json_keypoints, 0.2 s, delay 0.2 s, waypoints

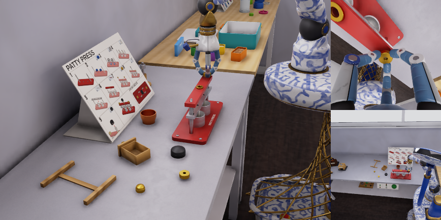R 428 269 151, -1 0 -100, 26 -97 -1, 23, tips 0 -20 146, 18 7 146, -14 11 145. Base. Camera 141 1596 669, 29 -85 -45, -95 -31 -3
{"arm": {"points": [429.7, 268.8, 271.4, 422.4, 290.0, 151.6, 433.5, 248.9, 151.2], "thumb": [0.0, -20.4, 145.6], "index": [18.2, 6.9, 145.7], "middle": [-13.9, 11.5, 145.2]}, "base": [0.0, 0.0, 0.000]}

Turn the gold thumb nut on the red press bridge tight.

{"arm": {"points": [429.1, 270.4, 272.2, 429.6, 285.1, 152.3, 426.0, 257.1, 152.2], "thumb": [0.0, -5.5, 138.4], "index": [-4.4, 1.0, 133.8], "middle": [-1.1, -6.5, 134.3]}, "base": [-0.1, -0.4, 0.000]}
